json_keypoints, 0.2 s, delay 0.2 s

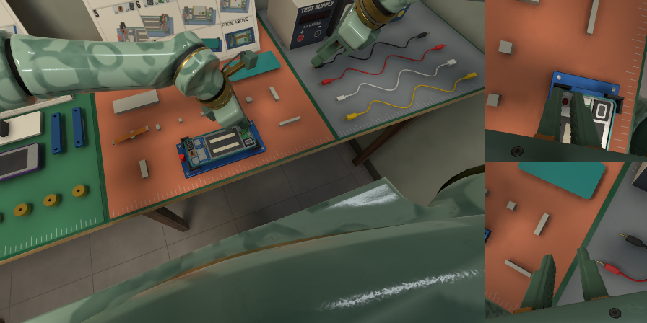R 485 -340 130, 34 27 -90, 64 -77 1, 26. L 432 -130 50, 0 -42 -91, -100 0 0, 11. Base. Camera 150 -22 480, 38 -15 -91, -36 -93 0
{"right": {"points": [444.6, -372.7, 238.6, 470.3, -322.3, 130.3, 499.9, -357.8, 130.7]}, "left": {"points": [432.3, -79.2, 159.1, 416.5, -129.6, 50.3, 447.7, -129.7, 50.2]}, "base": [0.0, 0.0, 0.000]}

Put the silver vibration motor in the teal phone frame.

{"right": {"points": [444.6, -372.6, 238.6, 470.4, -322.2, 130.3, 499.9, -357.7, 130.7]}, "left": {"points": [431.9, -78.0, 153.9, 417.4, -128.4, 45.0, 446.2, -128.4, 45.0]}, "base": [0.0, -0.1, 0.000]}
